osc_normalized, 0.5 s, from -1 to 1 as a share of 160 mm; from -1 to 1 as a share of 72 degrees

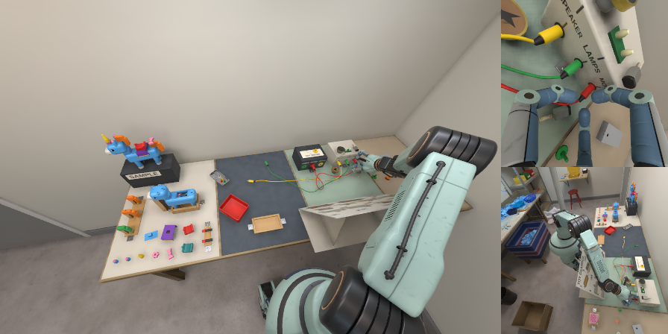R 518 -491 46, 69 -8 -72, 33 -85 41, 25, tips 0 -21 133, 17 10 133, -18 10 133. Base. Camera 45 196 748, 61 -11 -78, -18 -98 0

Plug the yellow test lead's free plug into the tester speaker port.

[-0.023, 0.365, 0.273, -0.004, 0.026, 0.062, 0.64, 0.000, 0.000, 0.000, 0.000, 0.000, 0.000, 0.000, 0.000, 0.000, 0.000, 0.000, 0.000]
